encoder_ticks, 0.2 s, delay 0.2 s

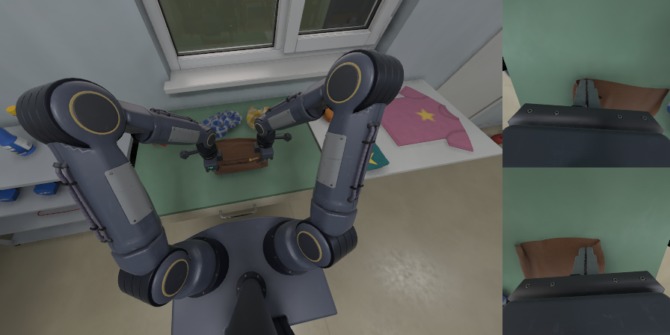R joints -14 39 -5 109 -27 40 -57, 435 -140 787, 0 0 -100, -100 1 0, 2. L joints -21 42 -3 108 -27 40 -49, 422 80 787, 0 0 -100, 100 0 0, 2. Torso joints 435. Base. Head -10 60. Camera 38 -12 1432, 49 -9 -87, -18 -98 0
1889,2488,1993,3285,1740,2499,1394,2,1806,2524,2011,3280,1743,2500,1489,2,435,0,0,2048,1932,2733

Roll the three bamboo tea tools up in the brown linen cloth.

1918,2490,2028,3214,1793,2632,1337,3,1839,2525,2049,3209,1796,2627,1431,3,435,0,0,2048,1932,2733
